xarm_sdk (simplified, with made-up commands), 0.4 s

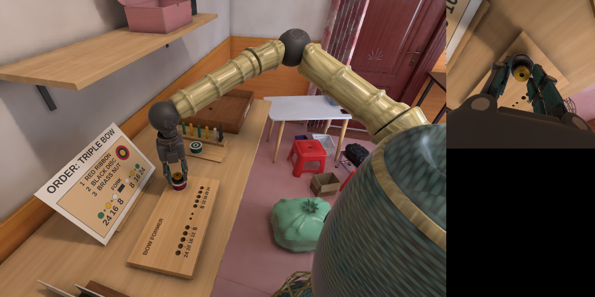R 643 199 94, 0 0 -100, -44 -90 0, 39. Base. Camera 125 431 646, 59 -51 -63, -66 -75 -2
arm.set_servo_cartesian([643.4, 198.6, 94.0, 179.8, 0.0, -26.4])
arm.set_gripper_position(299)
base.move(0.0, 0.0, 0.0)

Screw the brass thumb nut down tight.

arm.set_servo_cartesian([643.9, 197.6, 93.8, 179.8, 0.1, 3.4])
arm.set_gripper_position(125)
base.move(-0.2, 0.0, 0.0)
